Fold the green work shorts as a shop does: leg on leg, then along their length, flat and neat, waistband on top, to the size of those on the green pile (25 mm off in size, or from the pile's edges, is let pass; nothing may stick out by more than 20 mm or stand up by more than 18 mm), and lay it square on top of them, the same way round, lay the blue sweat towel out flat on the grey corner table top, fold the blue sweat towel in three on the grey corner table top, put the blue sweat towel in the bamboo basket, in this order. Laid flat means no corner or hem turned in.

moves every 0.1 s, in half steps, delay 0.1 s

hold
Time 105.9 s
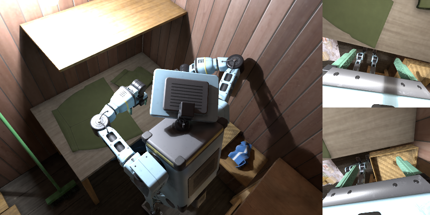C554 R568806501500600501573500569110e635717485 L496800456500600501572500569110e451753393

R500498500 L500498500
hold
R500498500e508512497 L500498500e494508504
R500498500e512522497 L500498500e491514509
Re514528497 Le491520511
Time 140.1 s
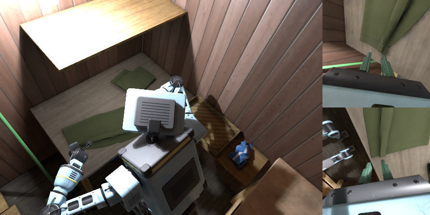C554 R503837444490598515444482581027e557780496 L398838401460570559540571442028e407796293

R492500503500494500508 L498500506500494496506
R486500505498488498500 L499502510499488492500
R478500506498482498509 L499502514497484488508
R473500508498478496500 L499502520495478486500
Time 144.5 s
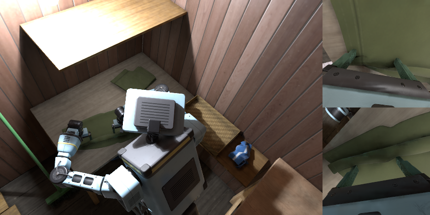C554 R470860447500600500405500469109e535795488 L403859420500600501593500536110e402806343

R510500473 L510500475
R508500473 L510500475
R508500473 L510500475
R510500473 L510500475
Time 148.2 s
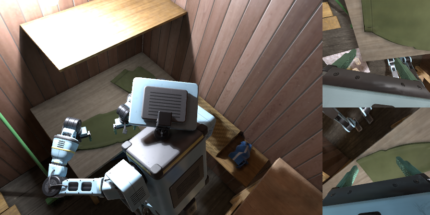C554 R478817423499600501405500469109e532770478 L413815398499600501593501537110e407782324

R502488500498500498500e517484485 L500490500498500498500e520482499
R502504500e509504491 L502506498e512500501
Le504508500
hold
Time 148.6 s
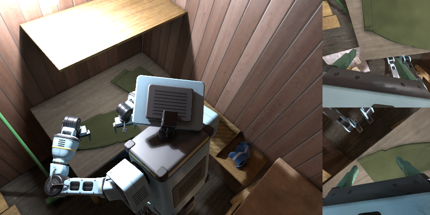C554 R478815423500600500405500469109e535767475 L413814398500600499593500537110e410778323

hold
hold
B501501499
B504506497
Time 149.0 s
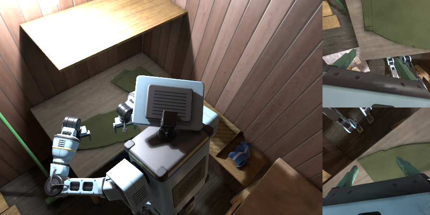C554 R478815423500600500405500469109e534768475 L413814398500600500593500537110e410779324

B509514494
B514521491
B518527488
B520529486
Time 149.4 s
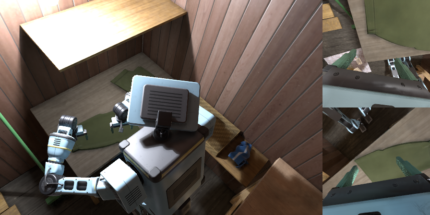C554 R472815423500600500404500471109e530768474 L406813399500600500594500534110e404779325

B520529486
B518525488
B514519491
B508512495
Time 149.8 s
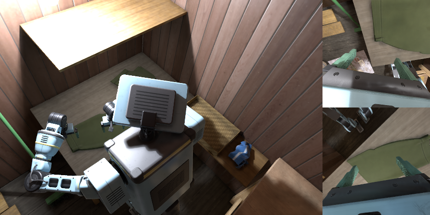C554 R459815424500600500403500475109e520768472 L392814403500600500595500531110e387779328

hold
hold
B500500499
B501502498
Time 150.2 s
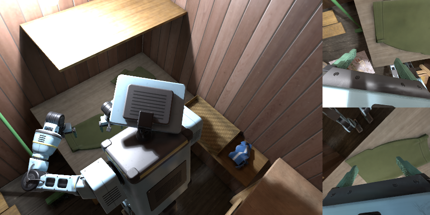C554 R458814424500600500403500475109e517768471 L391813403500600500595500530110e383779329

B502503499
B503504499
B503505498
B503505497
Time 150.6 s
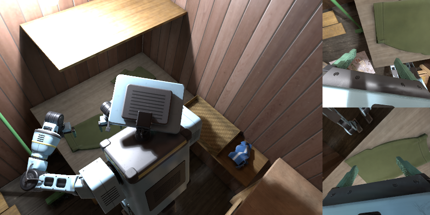C554 R456815424500600500403500476109e516768471 L389813403500600500595500530110e382779329

B504505497
B505506497
B505507497
B504507497
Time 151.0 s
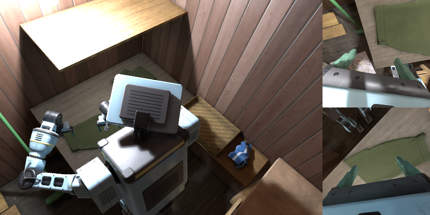C554 R454814424500600500403500477109e515768471 L387813404500600500596500529110e379779330

B505508497
B505508497
B505508496
B506508496
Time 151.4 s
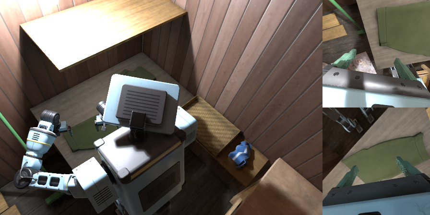C554 R450814424500600500403500478109e512768471 L383813405500600500596500528110e375779331

B506509496
B506509496
B506509496
B506509496
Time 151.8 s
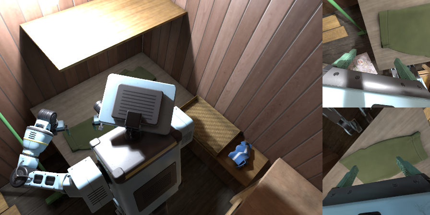C554 R447814425500600500402500479109e509768470 L379813406500600500596500527110e370779332

B506508496
B506508496
B505508496
B505508496
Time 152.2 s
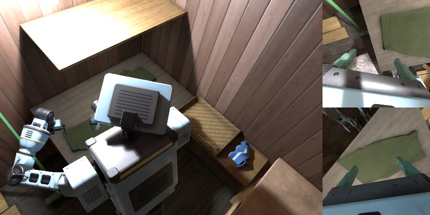C554 R443814425500600500402500480109e505768470 L375813408500600500597500525110e365779334

B505508496
B505508497
B505507497
B504506497
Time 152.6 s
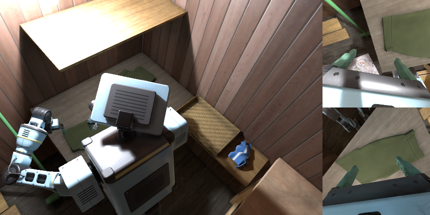C554 R440814425500600500402500481109e503768469 L372813409500600500597500524110e361779335

B504505497
B503505498
B503505498
B503504498
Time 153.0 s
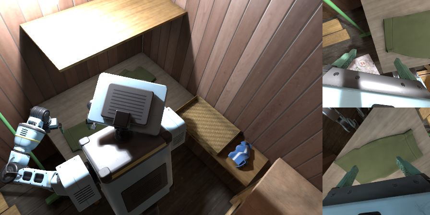C554 R437814426500600500402500482109e501768469 L369813410500600500597500524110e357779336

B502503499
B501502499
hold
hold
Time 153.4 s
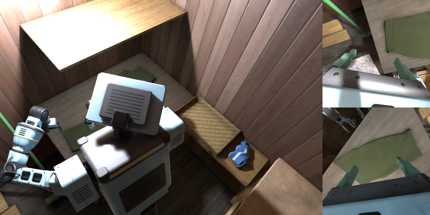C554 R436814426500600500402500482109e499768469 L368813410500600500597500523110e356779336

hold
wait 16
B499502501
B496508503
B491516505
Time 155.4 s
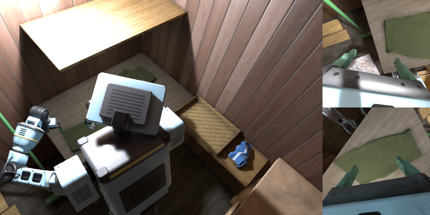C554 R436814426500600500402500482109e499768469 L368813410500600500597500523110e355779336

B487523508
B485528510
B483530511
B483531511
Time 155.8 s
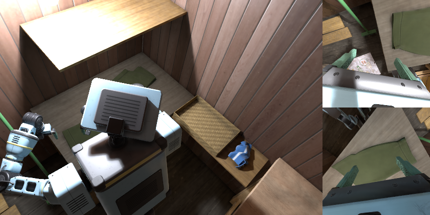C554 R430814415500600500402500480109e492768460 L362813397500600500597500526110e351779324

B484530511
B485526510
B488521508
B492515505
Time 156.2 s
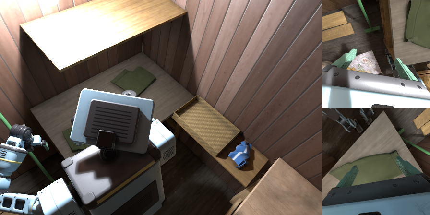C554 R421814399500600501403500477109e482768446 L354813379500600500596500529110e346779305

hold
hold
hold
hold
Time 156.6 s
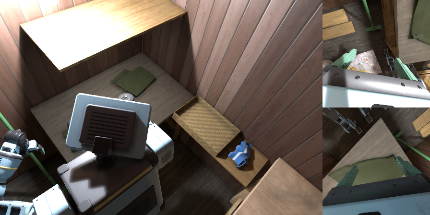C554 R419814394500600501403500476109e479768442 L352813374500600500596500530110e345779300

hold
hold
hold
hold
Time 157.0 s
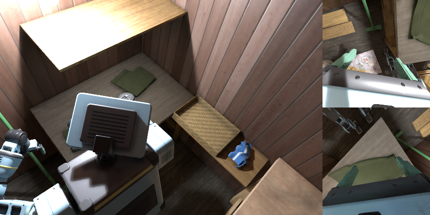C554 R419814395500600500403500476109e479768442 L352813374500600500596500530110e345779300

R500504500 L500504500
R500518498498500498500e496532502 L500520498498500498500e500528504
R502536498e492564505 L502538498e499558508
R502550500e488582507 L502552500498500498500e499576510
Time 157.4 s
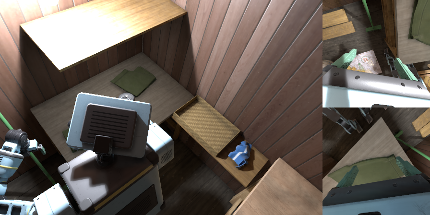C554 R419816395500600500403500476109e479770442 L352815374500600500596500530110e345781301

R498548502e488578505 L498550502e499574508
R500544500500500500500e488568505 L500546500e496566506
R500540500e488560505 L500538498e496560506
R500534502e490556505 L498532500e496554506
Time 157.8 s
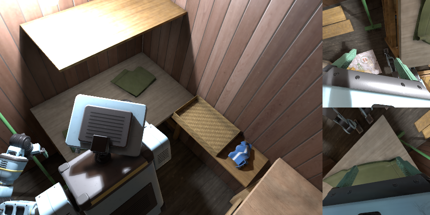C554 R420828394501600499403501476109e477788443 L353827374501600499596499530110e344797302

R500534502502500502500e490554503 L500534502500500502500e496550506
R498532502e490550503 L500532502502500502500e494544504
R498526500e488546503 L500524500e492538505
R500514500e490534501 L498512500e492526507
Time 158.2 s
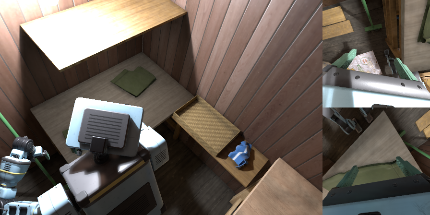C554 R419835395500600500403500476109e475800444 L353835374500600499596500530110e343808303

R500502500e494516500 L498500502
hold
hold
R500502500500500500500 L502504498500500500500
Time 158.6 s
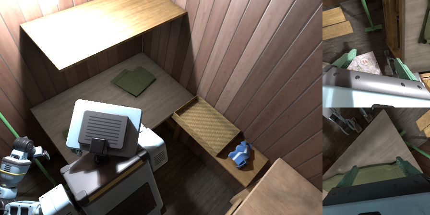C554 R419837395500600500403500476109e474804445 L352835375500600500595500530110e342812305

hold
R500502500500502500500 L500502502500502500500
R498502500500506502500e500490504 L498502504500506500500e496488498
R498502502500512502496e503480508 L499502508500514500496e492478501
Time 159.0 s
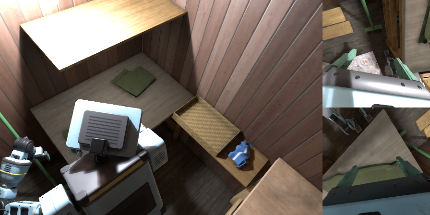C554 R419837395500600500403500477109e474804445 L352836375500600500596500529110e342812305

R496502504500520502500e503474510 L499500514500522500500e490474505
R494502504500528504492e503466512 L499502520500528500494e491470509
R494502504500534504500e503464514 L500504522500532500500e489464511
R494502506500536504496 L502504524500536500496e489460513
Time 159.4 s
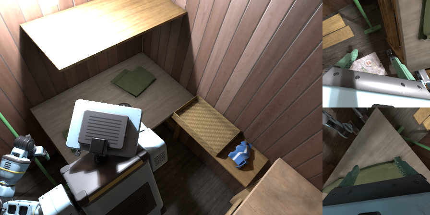C554 R418837395498600501400498491101e474798447 L352836378500600500599500514102e340806306

R492502507500536504500 L502502524500538500500e489460515
R492502507500536506496 L502502526502538500496e493468517
R492504507500536506500 L500504524500536500500
R492502507500536504496 L502502526500536500496
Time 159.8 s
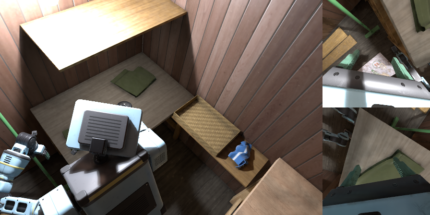C554 R417838397494600502402494519093e475797448 L353837383500600500599500485094e338798309

R490504507500536504500 L504504526500536500500
R490504507500536504496 L504504526502536500496
R490504507500536506500e500484504 L504504524500536500500
R490504507500536506496e501474508 L504504524500536500496
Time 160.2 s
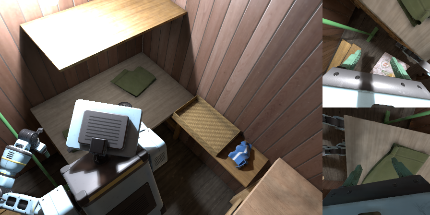C554 R415838398492600505411490545085e475798447 L353837389500600500591500458086e339798314

R493504509500534504500e500488504 L506504526500536500500
R493504509500534504496 L506506526500536500496
R491502509500536506500 L506504526502538500500
R489504509500536506496 L506504526502538500496
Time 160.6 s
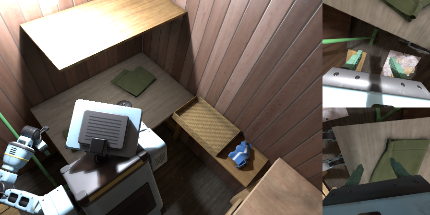C554 R413839400489599508428487568077e475795448 L354838394500600500576500435078e340797320

R491504509500536504500 L506504524500536502500
R491504509500536504497 L508506524500536502496
R489506509500536504500 L510506525500536500500
R489506509500536506496 L510504525502536498497
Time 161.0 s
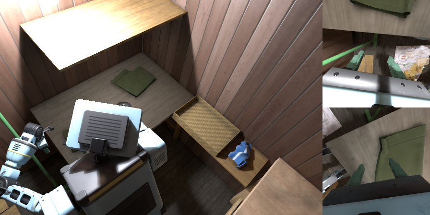C554 R411840402488599512450484585070e474797447 L356839400499600500554501416070e342797325

R489504509501534508500 L510504525504536498500
R489504509503534508496e494496496 L512506525506536498496
R486506507504534506500e490480501 L512508527506536498500
R484506507504532506497e486480497 L512508527506536496497
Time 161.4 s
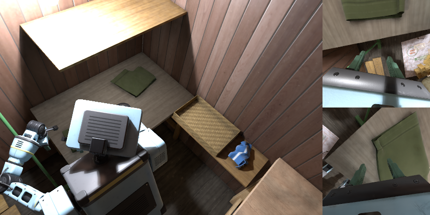C554 R408841404487598516476481595062e473798446 L358840405501600502528502404063e344797329

R485506509503532508500e490494495 L514506525506536496500
R485506509503534508496 L514506527506536498496
R484506507503534508500 L514506527504536498500
R482506507503534508497e485502489 L514506527506536496497
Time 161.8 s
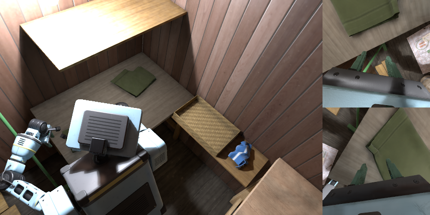C554 R405842406486597522502478597055e470796445 L361842411505600505501505400056e346798333

R482508507502534506500e483486491 L514508527506536496500
R482508505502532506497e479482489 L516508527506536498496
R480506505505532508500 L518508527506536498500
R480508507505534508496 L518510527506536496497
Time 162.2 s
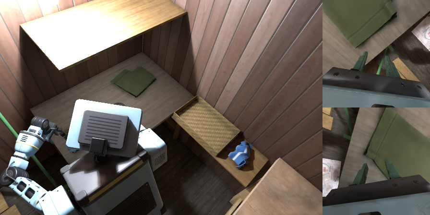C554 R401844407488595528528476593049e466795442 L364844417509599507473509404049e348798338

R480508505503534508500 L518508527506536496500e514496523
R478508506503534508497 L518510527506536498497e514494523
R478508506503532508500e481502483 L518508527506536498500
R478510506503532508497e479496483 L520508527506536496497
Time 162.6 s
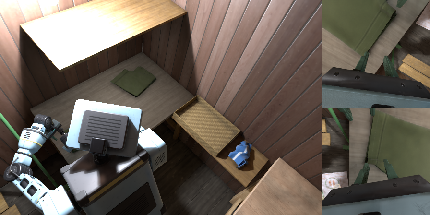C554 R397845409490594534552476582042e462797438 L368846423514599508448514416043e351798343

R478508508503534508500 L520508529506536496500
R480508507502532506497 L518508525506534498497
R480508505502528506500 L518508521504530498500
R484506501502522506500 L515508517504524498500
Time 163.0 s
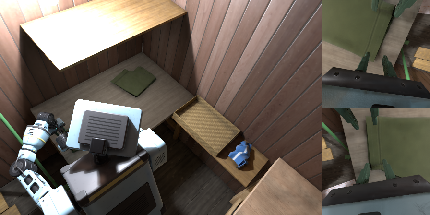C554 R392847411494592538572478565036e458797435 L372847429519598507427519434037e356798348

R490504501502514504500 L509506511502516500500
R496502500502506502500 L504502506502508500500
R498500500500502500500
hold
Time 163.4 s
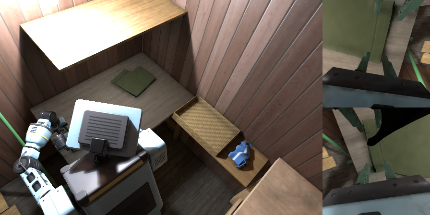C554 R390848411496592540580479556036e456798432 L375849432520598506419520445037e359798352

hold
hold
R500506502500500500506 L500506500498500500505
R500512504500500502500 L502514500498500502500
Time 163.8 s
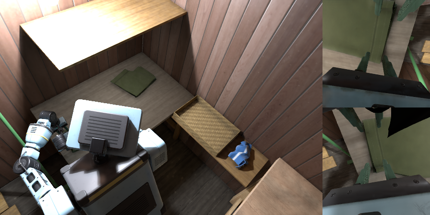C554 R389848411496592539580479556039e456798432 L375849432521598506419521445037e358798351

R502524504498500504500 L502528502498500504500
R500534504496500506500 L502536504496500504500
R500538504496500504500 L502540502496500504500
R500536502496500504500 L500538500498500504500
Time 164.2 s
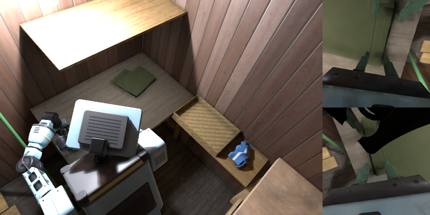C554 R390855412493592538581483556042e458801433 L375855432518598504419517444042e360800353

R498528500 L500530500
R500520500e500502498 L500520500
R500512500 L500512500
R500506500 L500508500
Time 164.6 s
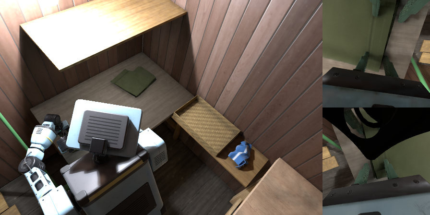C554 R390860412492593537581484556042e459804433 L375861432517599504419516444041e362803353

R500504500
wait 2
R500504500
hold
R500506502
R500506502500500498493 L500506500500500500492
